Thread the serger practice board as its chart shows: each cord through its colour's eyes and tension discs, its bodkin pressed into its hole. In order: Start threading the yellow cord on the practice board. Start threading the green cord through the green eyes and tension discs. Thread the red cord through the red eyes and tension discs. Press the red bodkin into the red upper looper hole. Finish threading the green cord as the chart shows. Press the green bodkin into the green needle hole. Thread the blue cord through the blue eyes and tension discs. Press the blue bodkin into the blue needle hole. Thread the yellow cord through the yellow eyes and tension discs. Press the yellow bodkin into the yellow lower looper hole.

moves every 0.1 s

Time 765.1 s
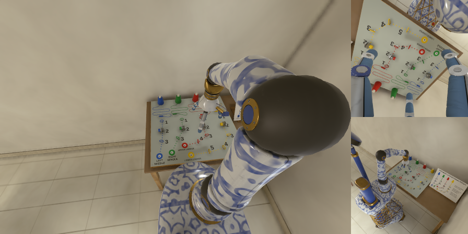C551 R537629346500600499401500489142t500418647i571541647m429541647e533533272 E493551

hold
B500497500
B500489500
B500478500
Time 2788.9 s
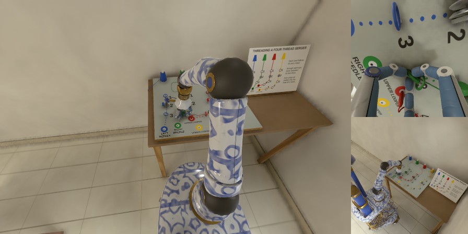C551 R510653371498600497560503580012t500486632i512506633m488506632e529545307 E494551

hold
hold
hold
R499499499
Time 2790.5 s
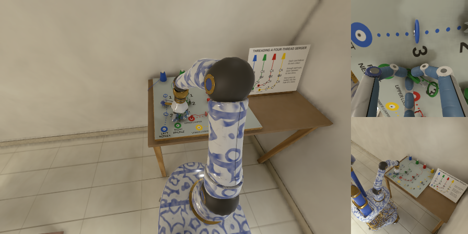C551 R505653364498600497560503580011t500486632i512506633m488506633e527543304 E494551

R499499499
hold
hold
hold
R500498499500503500500
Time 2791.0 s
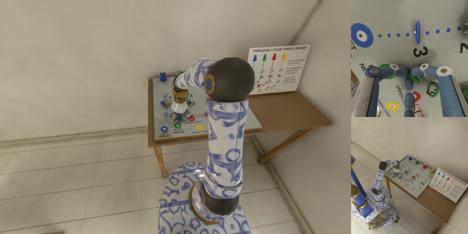C551 R505653364498600497560503580011t500486632i512506633m488506633e527543304 E494551

R499495498501506501500
R498494497502510501500
R498495497503514501500
R498496497503516501500
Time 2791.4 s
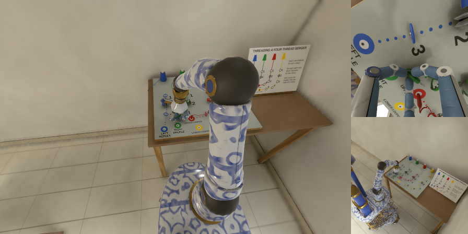C551 R504651363496600501573502568011t500486632i512506633m488506633e527541300 E494551

R499496498503516502500
R500497498503516502500
R499497498503517502500
R499497498502516503500
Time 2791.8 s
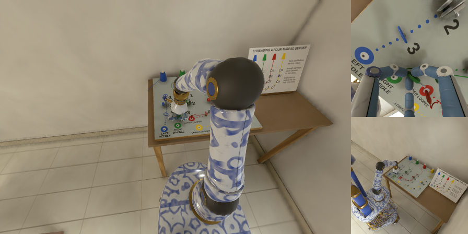C551 R504650363494600507588502548011t500486632i512506633m488506633e526539296 E494551

R499497499502516503500
R500498498502516503500
R499498498503516503500
R499498498503516503500
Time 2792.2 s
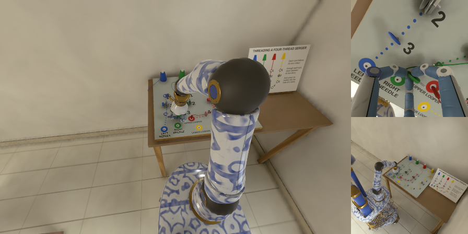C551 R503649362492599512597505525011t500486632i512506633m489506633e526538293 E494551

R499498498502516504500
R500498499502516504500
R500499499502516504500
R499499498502516504500
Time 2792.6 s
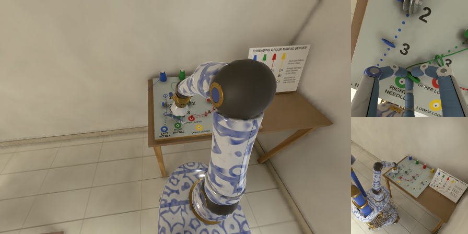C551 R503648362490598518599510501011t500486632i512506633m489506633e526537289 E494551

R499499498502516505500
R499499499502515505500
R500500499501515505500
R500500499501516505500
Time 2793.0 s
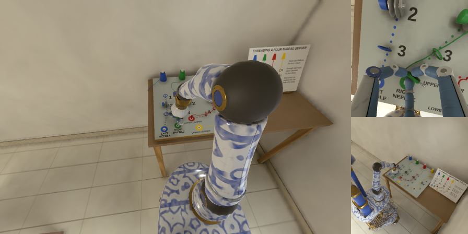C551 R503648361487597523596518477011t500486632i512506633m489506633e527536287 E494551

R500500498501516505500
R499500498502515505500
R499500498502515506500
R500501498501516506500
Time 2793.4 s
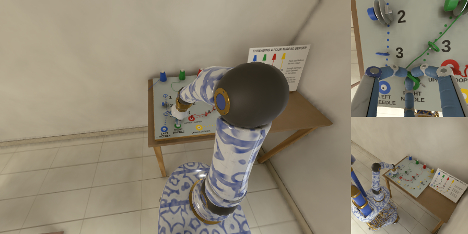C551 R502648361486595528586526456011t500486632i512506633m489506633e527535284 E494551

R500501499501515506500
R499501499501515507500
R499502498501515507500
R500502498501515507500
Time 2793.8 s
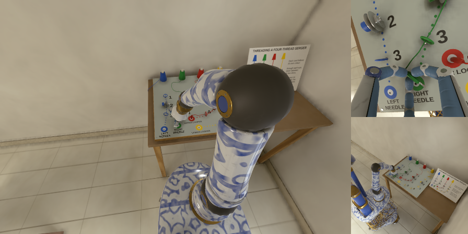C551 R502649360483593534570535438011t500486632i512506633m489506633e527535282 E494551

R500502498501515507500
R500503498501515507500
R500503499500515507500
R500503499500514508500
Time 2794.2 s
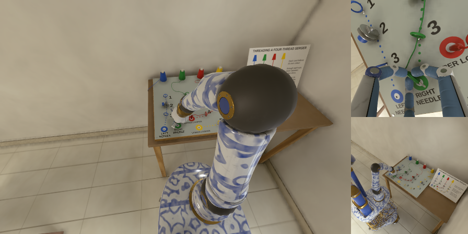C551 R502650360481590538550542424011t500486632i512506633m489506633e527534281 E494551

R499505498501513508500
R499505497501509505500
R499505497500504502500
hold
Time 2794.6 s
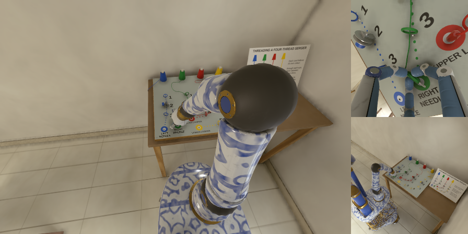C551 R501652359480589541538546420011t500486632i512506633m489506633e528535282 E494551

R500501500
hold
hold
R501500502
R502500504
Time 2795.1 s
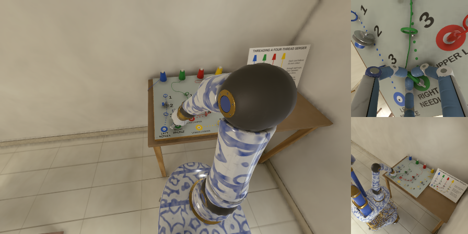C551 R502652359480589541539546420011t500486632i512506633m489506633e528535283 E494551

R502500503
hold
hold
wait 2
R500501500
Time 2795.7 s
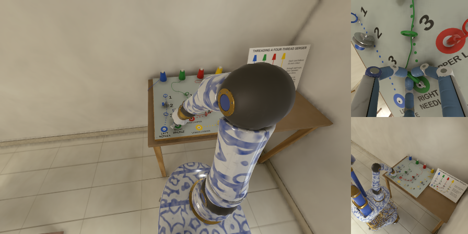C551 R502653360480589541539546420011t500486632i512506633m489506633e528535283 E494551

hold
hold
hold
R500500500
R500501500
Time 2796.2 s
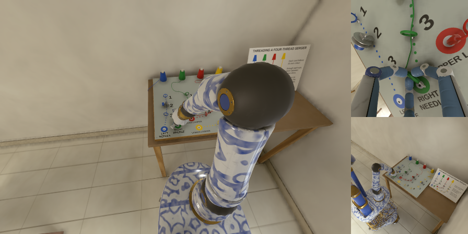C551 R502653360480589541539546420011t500486632i512506633m489506632e528535284 E494551

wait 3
R500500500i497500499
hold
hold
Rt500501499
hold
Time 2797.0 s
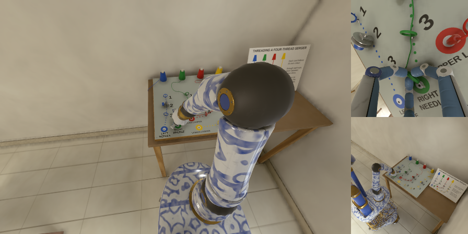C551 R502653360480589541539546420011t500486632i512505633m489506632e528535284 E494551

hold
Rt500501500i498500500m501500500
Rt500500501i500499500m501500500
Rt500499500i501501500m499501500
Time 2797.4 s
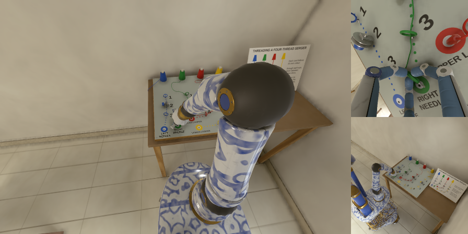C551 R502653360480589541539546420011t500486633i512505633m488506633e528535284 E494551

Rt500498500m499501500
hold
Rt500499500
hold
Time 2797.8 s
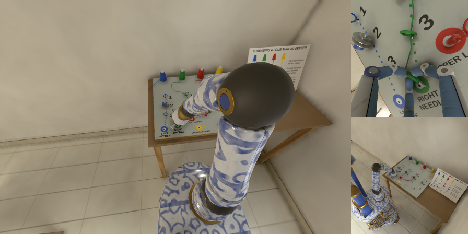C551 R502653360480589541539546420013t500484632i513506632m488506632e528535284 E494551

Rt500501500m499501500
hold
Ri501501500
hold
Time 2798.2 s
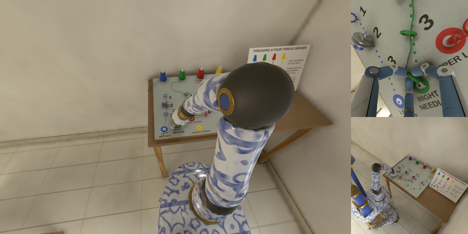C551 R502653360480589541539546420013t500485632i513506632m487506632e528535284 E494551

hold
Rt500498500i502502501m498502501
hold
Ri502503501m497502501
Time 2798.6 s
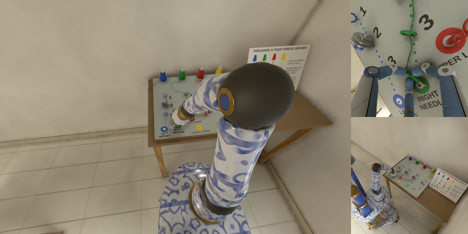C551 R502653360480589541539546420016t500484632i514506632m486507632e528535284 E494551

Ri502502501
Ri502502501m498502501
Ri502502501
hold
hold
Rt500498500i504503501m497503501
hold
Rm496503502
hold
Ri502502502
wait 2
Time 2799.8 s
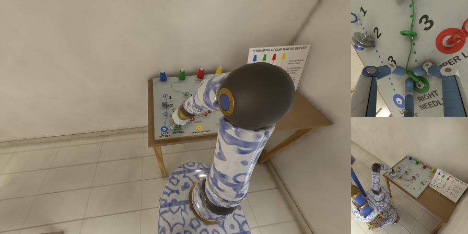C551 R502653360480589541539546420021t500482632i517508632m484508632e528535284 E494551

R500498500
R500495500m498502502
R500493500500501500500i501500501m499501501
R500493500i499499499m501499499
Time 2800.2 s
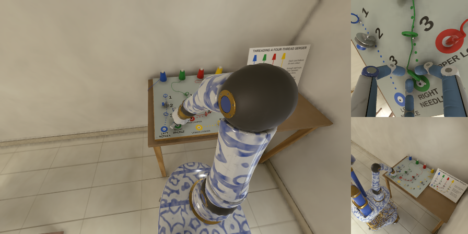C551 R502651360480589541538546420024t500481632i518510634m482510634e528534282 E494551

Ri498499499m502499499
hold
hold
R499497500499493496500i499500500
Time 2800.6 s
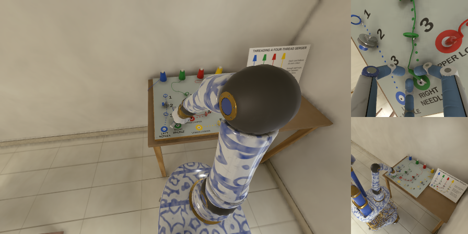C551 R502650360481589541538546420022t500481632i517509633m483509633e528534281 E494551

R499495500499486492500
R500496500499484491500
R500498500498484491500
R500498501498484491500
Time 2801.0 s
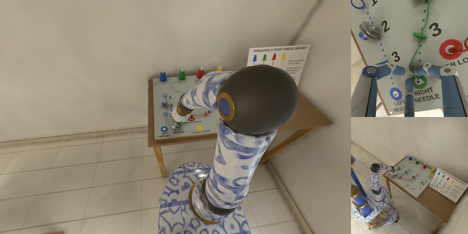C551 R502649360483592535561538430022t500481632i516509633m484509633e527534281 E494551

R499498500498484492500
R499498500498483492500
R499498500498483492500
R499499500497483493500
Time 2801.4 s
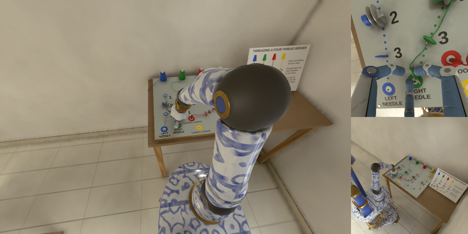C551 R502648359487595528580527447021t500481632i516509633m484509633e526535283 E494551

R499499501497483493500
R500499501497483494500
R500499500497483494500
R500499500497483494500
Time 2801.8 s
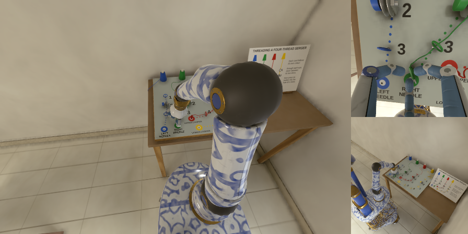C551 R502648359490597521594516469021t500481632i516509633m484509633e525536286 E494551

R499499500497483494500
R499499500497483495500
R499499500497482495500
R499499501496482495500
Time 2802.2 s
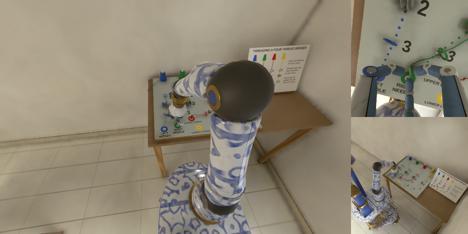C551 R501647359493599514600507495021t500481632i516509633m484509633e524537288 E494551

R500499500496483496500
R500499500496483496500
R499499500496482496500
R499500500496482497500
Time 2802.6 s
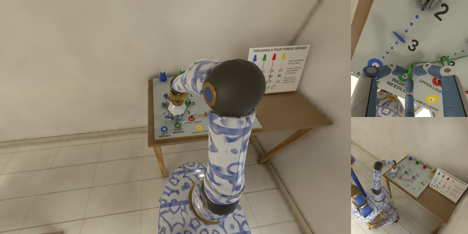C551 R501647359497600506598502522021t500481632i516509633m484509633e524538292 E494551

R500499500496483497500e502504510
R500499500495483497500
R499499501495482498500
R499500501495482498500
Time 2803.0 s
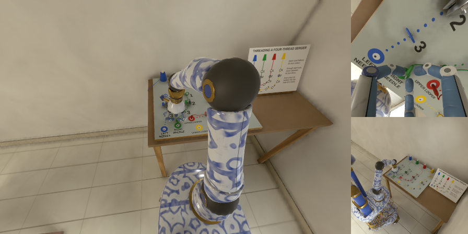C551 R501646359500600499588500547021t500481632i516509633m484509633e524539296 E494551

R500500500495483498500
R499499500495483499500
R499499500495482499500
R500500500495482499500
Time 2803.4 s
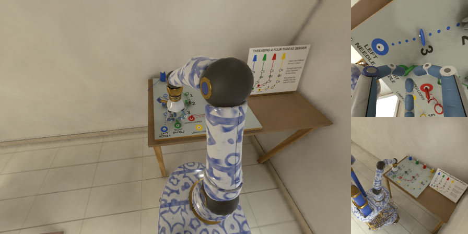C551 R501646359504600492573503569021t500481632i516509633m484509633e524541300 E494551

R500500500494482499500
R500500500494483500500
R499500501494483500500
R499500500494482500500
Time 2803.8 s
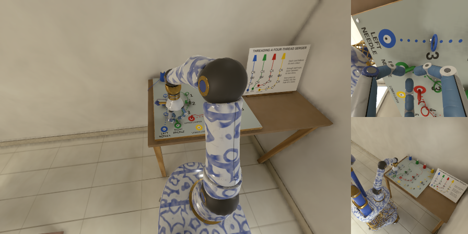C551 R501646359507598484552510585021t500481632i516509633m484509633e523544304 E494551

R500499500494482501500
R500499500493483501500
R500500500493483501500
R499500500493483502500
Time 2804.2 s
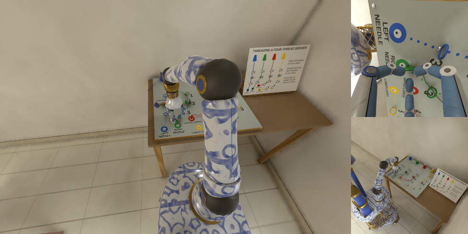C551 R501646358511597477527520594021t500481632i516509633m484509633e523546308 E494551

R499499500493483502500
R500500500493483502500
R500500501493484503500
R499500500493484503500
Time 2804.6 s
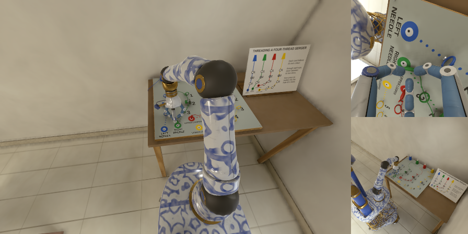C551 R501646358514594470501530595021t500481632i516509633m484509633e523549313 E494551

R499500500493483503500
R499500500492483504500
R500500500492484504500
R500500500492484504500
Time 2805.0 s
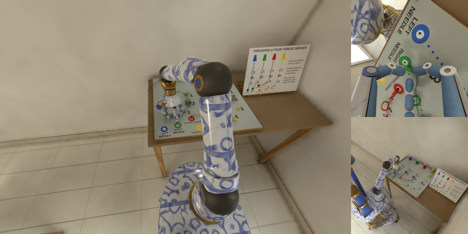C551 R501646358518591463476541588021t500481632i516509633m484509633e524553317 E494551

R500500500493485504500
R500500500495491503500
R500500500
hold
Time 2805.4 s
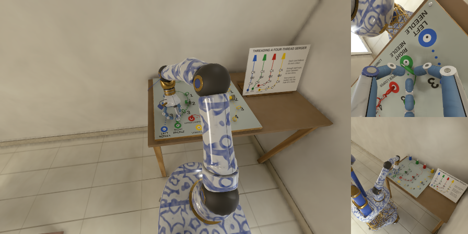C551 R501645358519589459462545580021t500481632i516509633m484509633e524555320 E494551

hold
hold
R504503498500497500500
R508506496500494500500
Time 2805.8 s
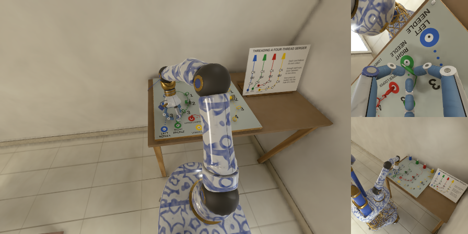C551 R502647358520589459459545579021t500481632i516509633m484509633e524555319 E494551

R509509496500495499500
R508512496500497499500
R506512497
R504510498
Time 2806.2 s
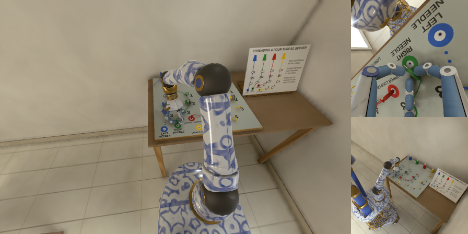C551 R505651356523589460456546577021t500481632i516509633m484509633e524555320 E494551

R502508499
R501506500
hold
Ri500502501m499502501
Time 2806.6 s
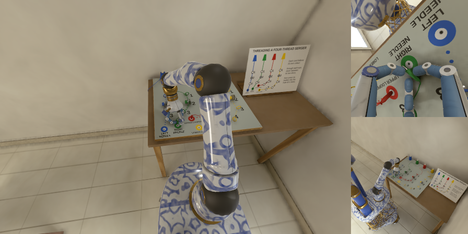C551 R505653356523589461456546578020t500481632i516507631m484507631e525555320 E494551

Ri500503501m499503502
R501503499500500500500i500504502
Rm499504502
Ri500504502m499504503
Ri500505502
R500502499i500505503m499504503
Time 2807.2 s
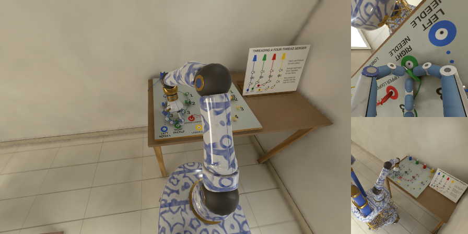C551 R505653356522589461456545578020t500482632i516508631m484508631e525555320 E494551

R500501499t500503500i498502502m501502502
Rt500505500i496499501m503499501
Rm504498500
Rt500504500i496498500m504498500
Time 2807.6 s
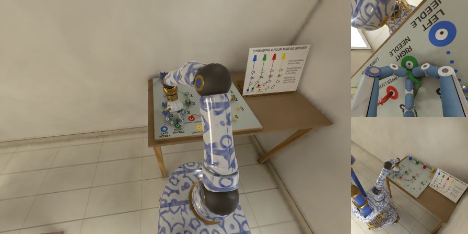C551 R505653356523589461456545578013t500486632i513507632m487507632e525555320 E494551

Rt500500499i499500500m501500500
Rt500500499i498500499m501500499
Rt500501499i498500499m502500499
hold
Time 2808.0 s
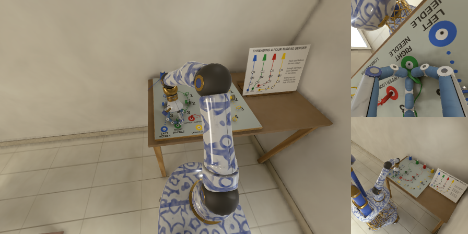C551 R505653356523589461456545578011t500487631i512506631m488506631e525555320 E494551

hold
hold
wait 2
R500496500501502499500
R501492499503504498500
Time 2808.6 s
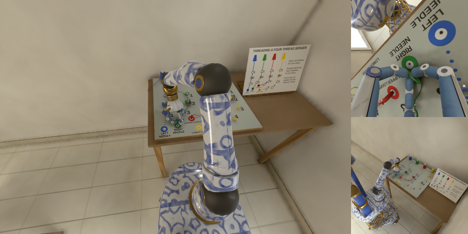C551 R505652356523589461458545579010t500488631i512506632m488506631e525555319 E494551

R501492498506507496500
R500494498508511495500
R500496498509513494500
R501497499510513494500
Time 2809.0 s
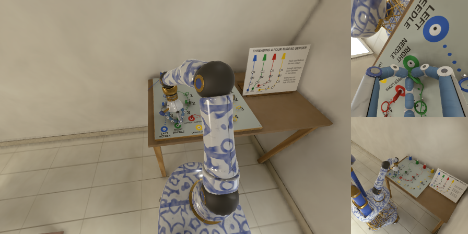C551 R506650355524592469476537590010t500488631i512506632m488506632e523550314 E494551

R500497499510512494500
R500497498510512494500
R500498498511513495500
R501499498511513496500
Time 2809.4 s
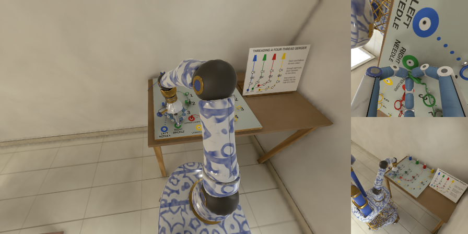C551 R506649355527594479496523597010t500488631i512506632m488506632e521547309 E494551

R500498499511513496500
R500498499511513496500
R500499498510513496500
R501499498510513497500
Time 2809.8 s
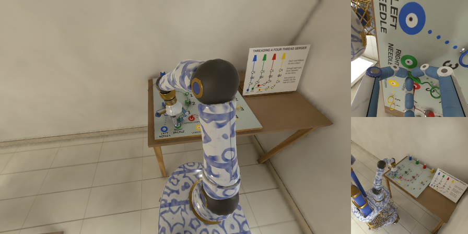C551 R506649355529595488517507598010t500488631i512506632m488506632e520544304 E494551

R500499499511513497500
R501499498511513497500
R500499498511513498500
R500499499511513499500
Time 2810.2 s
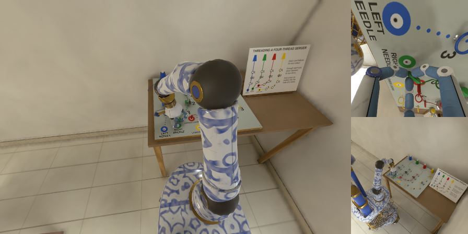C551 R506648354532595498536490593010t500488631i512506632m488506632e519541299 E494551

R500499499511513499500
R501499498511513499500
R501499498512513499500
R500500498512513499500
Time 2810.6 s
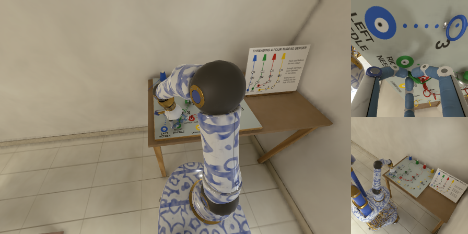C551 R507648354534594508554474580010t500488631i512506632m488506632e518540294 E494551

R500500499511513500500
R500500499511513501500
R501500498512513501500
R500500498512512501500
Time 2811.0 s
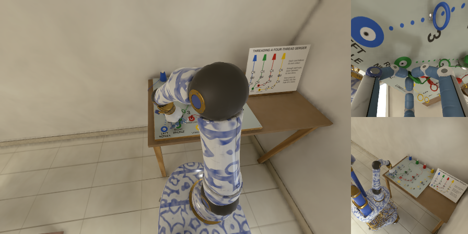C551 R507648354535592518568461562010t500488631i512506632m488506632e517538290 E494551

R500501498511512501500
R501502498509510501500
R500501499506506501500
hold
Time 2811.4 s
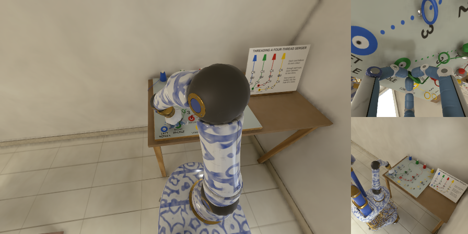C551 R507649353537590524576456549010t500488631i512506632m488506632e516538288 E494551

hold
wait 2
R500500500500506500500
R500501500500512500500
R500501499499514500500
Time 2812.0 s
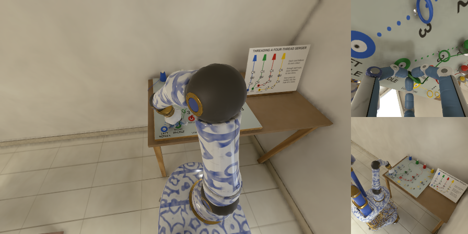C551 R507649353539590521580456542010t500488631i512506632m488506632e515538289 E494551

R500501499499513500500
R500501499500513500500
R499501500500513499500e498504509
R500500500500508499500
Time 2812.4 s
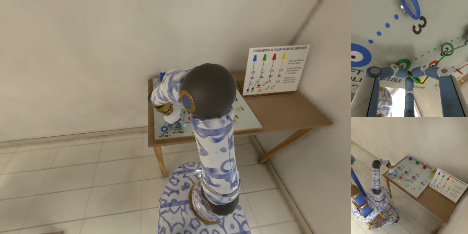C551 R507649353542590512586456525010t500488631i512506632m488506632e514540293 E494551

hold
hold
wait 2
R499500500
hold
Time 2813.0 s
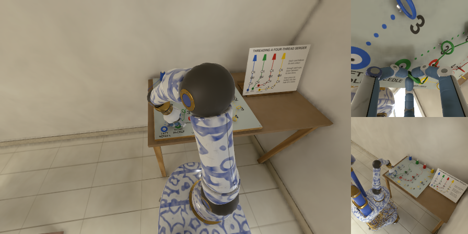C551 R507649353543590511587456523010t500488631i512506632m488506632e513540294 E494551

R499501500
R499502500
R500502500
R500502500
